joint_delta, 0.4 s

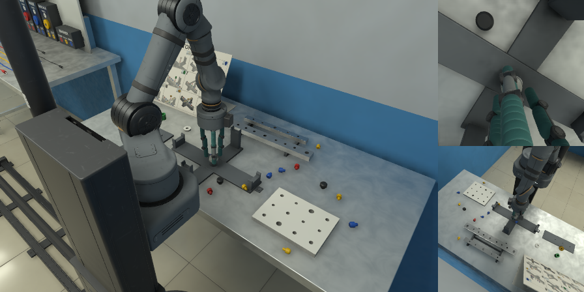R joints -59 66 29 136 -8 18 97, 401 98 47, -1 -2 -100, -97 26 0, 42. Torso joints 797. Base. Camera -273 -501 777, 61 51 -61, 64 -77 -1

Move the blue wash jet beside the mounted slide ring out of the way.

R530465405502491608398500
